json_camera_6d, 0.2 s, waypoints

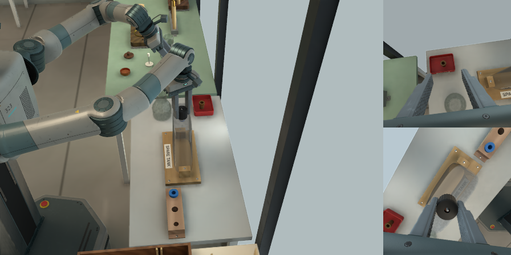R -37 -57 1528, -1 72 69, -85 35 -39, 39. L -72 -281 1700, 53 57 62, 11 69 -72, 61. Camera 1272, 1 -72 -69
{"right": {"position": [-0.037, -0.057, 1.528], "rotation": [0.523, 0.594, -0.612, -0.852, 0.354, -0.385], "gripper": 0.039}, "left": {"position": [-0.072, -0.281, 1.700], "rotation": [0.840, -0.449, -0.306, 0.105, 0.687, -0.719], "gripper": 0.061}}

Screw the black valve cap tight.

{"right": {"position": [-0.036, -0.057, 1.528], "rotation": [-0.078, 0.689, -0.721, -0.997, -0.064, 0.047], "gripper": 0.028}, "left": {"position": [-0.072, -0.281, 1.700], "rotation": [0.840, -0.448, -0.305, 0.105, 0.686, -0.720], "gripper": 0.061}}
